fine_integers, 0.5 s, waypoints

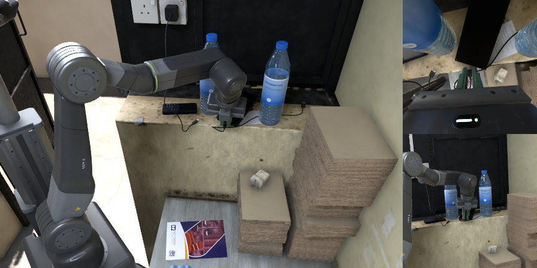R 102 545 394, -27 25 -93, 76 65 -5, 10. Camera 680 -18 1013, -60 48 -64, 63 78 -1
10220,54548,39371,-11734,-25199,-1603,1004

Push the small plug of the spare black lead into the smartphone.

10294,54813,40080,-12164,-25808,-586,0
